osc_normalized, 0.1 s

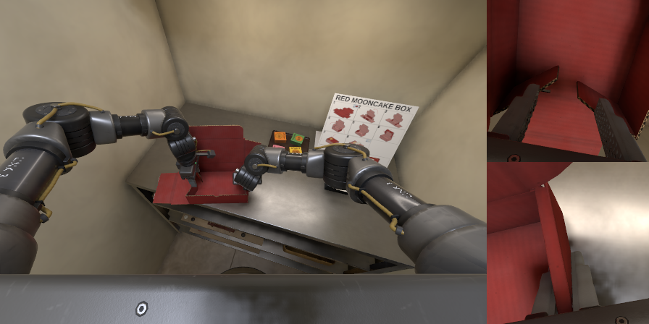R 541 -15 873, 48 1 -88, 2 -100 0, 9. L 519 195 930, 1 0 -100, -100 3 -1, 59. Base. Head 0 54. Camera 120 -1 1592, 58 0 -81, 0 -100 0

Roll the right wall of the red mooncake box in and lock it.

[0.000, 0.000, 0.000, 0.000, 0.000, 0.000, 0.86, 0.003, 0.005, 0.003, 0.000, 0.000, 0.000, -0.09, 0.000, 0.000, 0.000, 0.000, 0.000]
